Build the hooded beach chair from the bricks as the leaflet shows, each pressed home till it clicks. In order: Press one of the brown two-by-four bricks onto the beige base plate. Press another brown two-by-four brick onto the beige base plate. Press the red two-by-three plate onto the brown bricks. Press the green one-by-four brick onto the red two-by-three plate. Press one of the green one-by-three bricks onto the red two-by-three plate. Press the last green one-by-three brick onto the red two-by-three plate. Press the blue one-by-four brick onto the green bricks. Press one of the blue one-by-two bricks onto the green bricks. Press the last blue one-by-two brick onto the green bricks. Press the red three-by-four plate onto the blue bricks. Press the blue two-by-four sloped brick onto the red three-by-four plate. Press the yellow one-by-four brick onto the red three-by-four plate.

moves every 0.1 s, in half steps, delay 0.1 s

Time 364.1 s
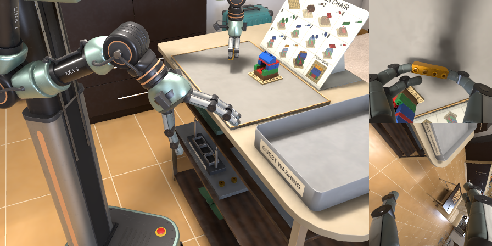C536 R505618400561577483577437488126t500425646i512574647m488574647e397600428 L542665587500600500515500599049t500536635i512462632m488478628e467582592

L513472491498480501500
L524454485500474500500
L537438476500468500500
L555430463498462501500
L571436454498460501500
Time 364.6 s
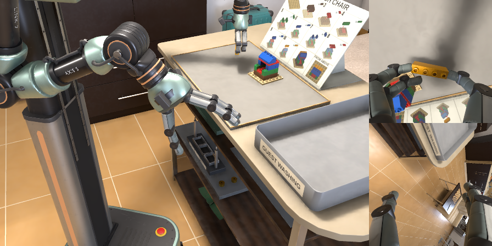C536 R505618400561577483577437489126t500425646i512574647m488574647e397600428 L548656584499600500496500600049t500536635i512462632m488478628e471580592

L579458448498458501500
L580480447500458503500
L575492451500460503500
L564498459501464502500
L544504468500470500500
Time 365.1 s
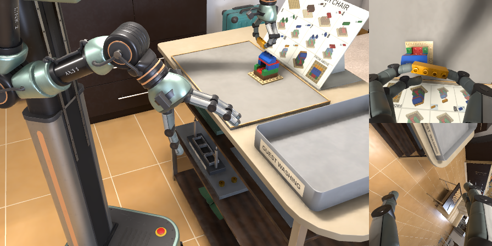C536 R505618400561577483577437488126t500425646i512574647m488574647e397600428 L569647571498600497458501591049t500536635i512462632m488478628e491584574

L528510477500474500500
L511514492500484500500
L503512498
L497508500502498499500
hold
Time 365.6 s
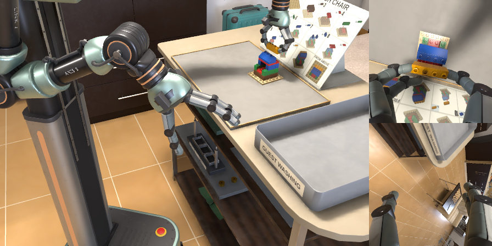C536 R505618400561577483577437488126t500425646i512574647m488574647e396600428 L577650566497600497441501581049t500536635i512462632m488478628e499583566

hold
hold
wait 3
L500502500
L500506500500502500500
L500508500
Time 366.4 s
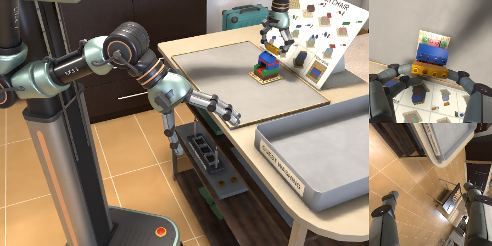C536 R505618400561577483577437488126t500425646i512574647m488574647e397600428 L577651566497600497441500581049t500536635i512462632m488478628e499583565

L497512500
L494516499
L493518497
L496512498
L497506500
